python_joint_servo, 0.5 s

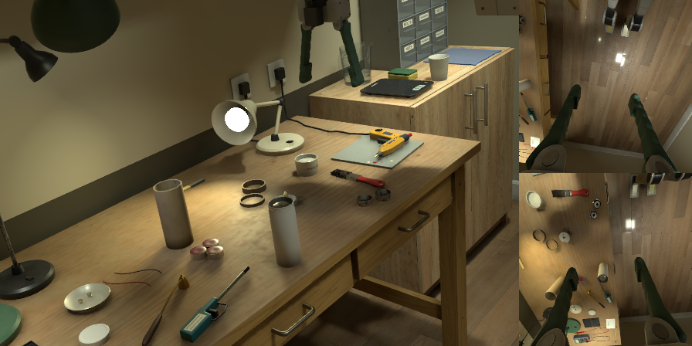R joints 10 132 18 110 -69 34 128, 469 -501 363, 0 0 -100, -4 100 0, 114. L joints 158 -3 -99 100 -69 37 -162, 431 -53 377, 0 -3 -100, -3 100 -3, 98. Torso joints 442. Camera 1435 271 691, -63 -67 -39, -68 72 -14
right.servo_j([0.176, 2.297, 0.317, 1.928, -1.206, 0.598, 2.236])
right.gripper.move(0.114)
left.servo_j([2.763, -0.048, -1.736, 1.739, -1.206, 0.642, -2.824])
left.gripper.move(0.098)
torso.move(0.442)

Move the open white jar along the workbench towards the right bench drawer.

right.servo_j([0.054, 2.392, 0.316, 1.744, -1.143, 0.657, 1.694])
right.gripper.move(0.088)
left.servo_j([2.525, 0.013, -1.614, 1.827, -1.030, 0.292, -2.326])
left.gripper.move(0.088)
